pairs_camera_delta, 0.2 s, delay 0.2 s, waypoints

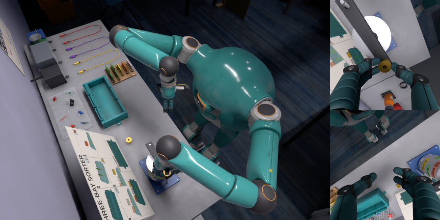R 12 -27 953, -1 53 85, 1 85 -53, 37, tips 0 -27 146, 12 27 147, -12 27 147. L 9 235 818, 0 54 84, 100 4 -2, 21, tips 0 21 145, 12 -17 146, -12 -18 146. Base. Camera 1007, 0 -54 -84

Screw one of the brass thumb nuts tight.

R: position x=+1 y=+0 z=+0 rotation rx=-0.1 ry=+0.2 rz=+0.0 grip=-1 thumb thumb_x=+0 thumb_y=+0 thumb_z=+0 index index_x=+0 index_y=+1 index_z=+0 middle middle_x=+0 middle_y=+0 middle_z=+0 | L: position x=+0 y=+0 z=+0 rotation rx=+0.0 ry=+4.3 rz=+6.8 grip=+8 thumb thumb_x=+0 thumb_y=+4 thumb_z=+0 index index_x=+0 index_y=-4 index_z=+0 middle middle_x=+0 middle_y=-4 middle_z=+0 | base forward=+0 left=+0 turn_left=+0.0
